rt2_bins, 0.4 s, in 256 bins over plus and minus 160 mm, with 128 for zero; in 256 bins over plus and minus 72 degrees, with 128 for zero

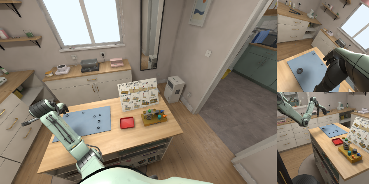R 680 196 272, 1 -1 -100, 100 1 1, 111, tips 19 -13 148, 26 125 149, 5 109 149, -16 116 146. Camera 68 -44 860, 63 -40 -67, -54 -84 -1

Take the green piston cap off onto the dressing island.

0 128 128 128 128 128 128 72 128 128 128 125 128 127 130 98 86 130 88 78
